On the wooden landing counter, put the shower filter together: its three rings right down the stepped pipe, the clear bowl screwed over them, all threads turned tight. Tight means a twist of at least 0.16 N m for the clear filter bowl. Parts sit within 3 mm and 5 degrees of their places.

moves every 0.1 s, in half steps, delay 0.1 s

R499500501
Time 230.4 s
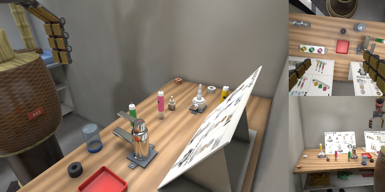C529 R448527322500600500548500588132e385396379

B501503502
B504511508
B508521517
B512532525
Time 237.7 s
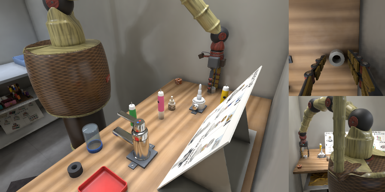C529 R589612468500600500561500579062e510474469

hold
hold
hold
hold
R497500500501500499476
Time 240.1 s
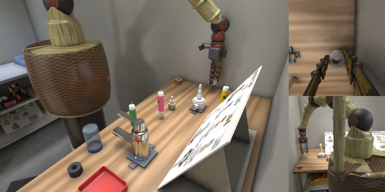C529 R589597469501600500561499579041e508464469

R488396484
R477400470
R462418448
R451438431
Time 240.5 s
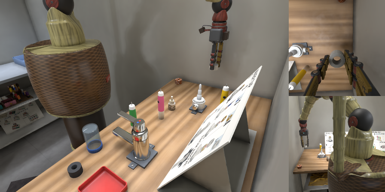C529 R585575464501600500561499579041e501447468

R441464418
R437482411
R433496409
R436500412
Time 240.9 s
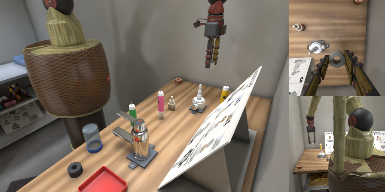C529 R573568447501600501561499579041e492435459

R441504421
R451506434
R464512454
R478512471
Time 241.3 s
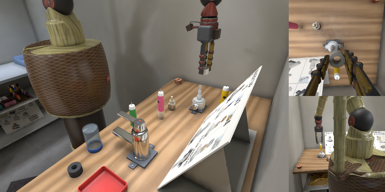C529 R562569431500600501561499579041e486430450

R489508488
R496502498
R499500501
hold
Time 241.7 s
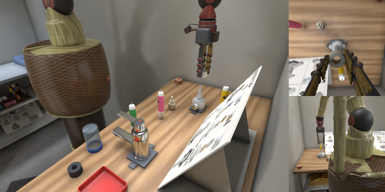C529 R560571428500600500561500579041e486430448

hold
hold
hold
R499500501
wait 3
R496516501
R496532501
R496538501
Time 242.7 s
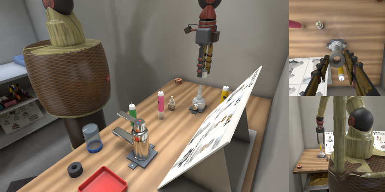C529 R560572428500600500561500579041e486431448

R499534501
R497532500
R497530500
R497534500
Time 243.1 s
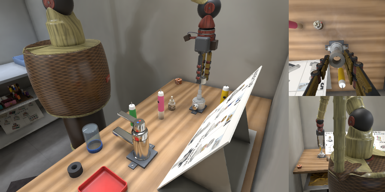C529 R560580428500600500561500579041e489436447

R497540500
R499542501
R499544501
R497546500
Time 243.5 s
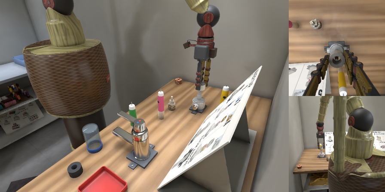C529 R560588428500600500561500579041e492441446

R497546500
R497538500
R497530500
R499524501
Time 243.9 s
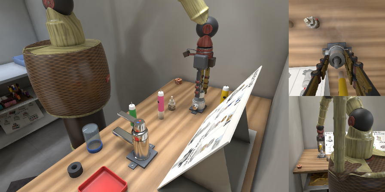C529 R560597428500600500561500579041e495448446

R499516501
R499508501
hold
hold
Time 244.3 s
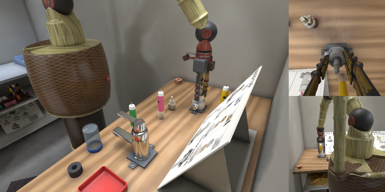C529 R560600428500600500561500579041e496450445

R499500501
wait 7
R497500500500500500513
hold
hold
